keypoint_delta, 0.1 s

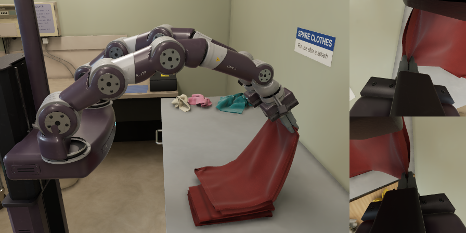R 361 410 888, 56 82 12, 81 -57 13, 6. L 340 416 1022, 56 82 10, -81 57 -13, 7. Base. Camera 1534, -1 38 92, 100 2 0

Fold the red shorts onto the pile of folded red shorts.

R511511502506496500498501499 L511510502508496501499501500 B500500500
